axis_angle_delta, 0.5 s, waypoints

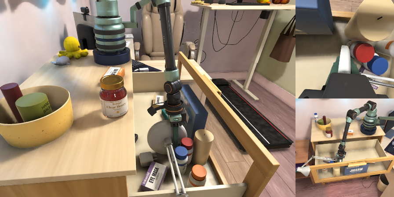R 360 250 64, 14 10 -99, 99 -7 13, 23. Camera 819 94 561, -84 8 -53, 9 100 1

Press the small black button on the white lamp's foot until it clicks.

position: 0.0 0.1 0.0; gripper: 3.8
